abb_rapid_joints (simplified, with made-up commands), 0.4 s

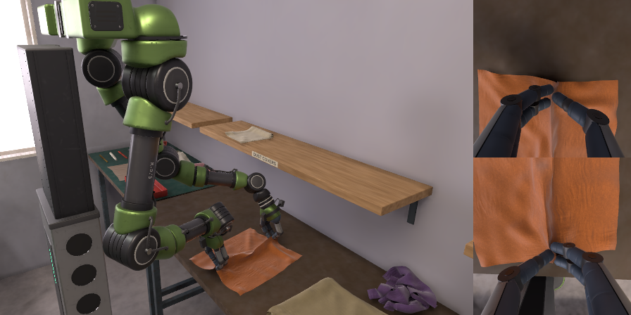R joints -22 -23 106 37 -68 89, 319 -73 827, 20 -2 -98, 15 -99 5, 0, tips 0 -6 143, 12 6 146, -12 10 145. L joints -24 21 58 32 -53 104, 597 -32 828, 21 9 -97, 15 -99 -6, 0, tips 0 9 143, 12 -6 145, -12 -8 145. Torso joints 747. Base. Camera -238 -1025 1607, 52 79 -33, 83 -55 0
T_ROB_R: MoveAbsJ [-21.8,-23.4,106.4,37.0,-68.0,88.9], v10, fine, tool0;
T_ROB_R: g_MoveTo 0.0;
T_ROB_R: Set_thumb [0.0,-5.8,143.3];
T_ROB_R: Set_index [11.5,6.4,145.7];
T_ROB_R: Set_middle [-11.5,9.8,144.7];
T_ROB_L: MoveAbsJ [-23.8,21.3,57.6,31.5,-52.6,103.7], v10, fine, tool0;
T_ROB_L: g_MoveTo 0.0;
T_ROB_L: Set_thumb [0.0,8.9,143.4];
T_ROB_L: Set_index [11.5,-6.5,145.4];
T_ROB_L: Set_middle [-11.5,-8.5,145.3];
Set_torso [746.7];
Set_base [0.0,0.0,0.0];

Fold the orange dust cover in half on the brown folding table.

T_ROB_R: MoveAbsJ [-22.9,-24.8,108.6,36.7,-66.6,91.8], v30, fine, tool0;
T_ROB_R: Set_thumb [0.0,-5.4,143.3];
T_ROB_R: Set_index [11.5,3.0,144.1];
T_ROB_R: Set_middle [-11.5,9.7,144.8];
T_ROB_L: MoveAbsJ [-24.4,19.6,61.5,31.6,-53.7,103.4], v40, fine, tool0;
T_ROB_L: Set_thumb [0.0,7.4,142.9];
T_ROB_L: Set_index [11.5,-4.4,144.4];
T_ROB_L: Set_middle [-11.5,-7.3,144.9];
